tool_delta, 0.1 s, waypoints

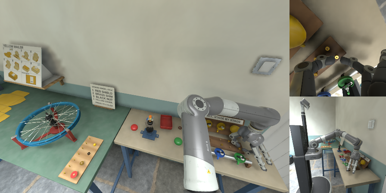R 601 706 366, 4 100 -8, 48 -9 -87, 13, tips 0 -19 158, 30 125 157, 0 17 160, -30 125 157. Base. Camera 735, 0 62 78, 100 0 0

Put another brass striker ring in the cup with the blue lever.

R500499506501500500499t500500500i500500500m500500500r500500500 B500500500
